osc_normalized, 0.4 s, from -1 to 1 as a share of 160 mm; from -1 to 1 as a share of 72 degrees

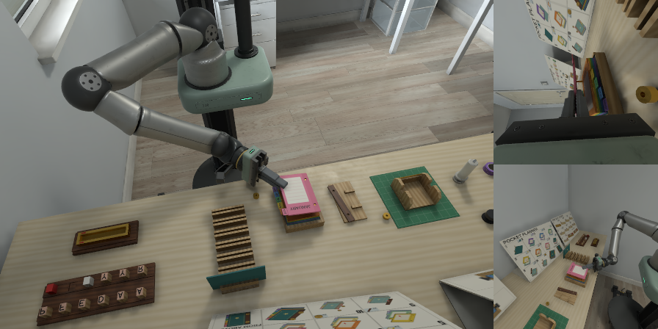R 490 156 75, 74 67 -9, 0 -13 -99, 3. Base. Camera 911 45 717, -62 4 -78, 15 99 -8

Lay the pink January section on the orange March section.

[0.002, 0.004, -0.049, -0.066, -0.003, 0.000, 1.00, 0.000, 0.000, 0.000]
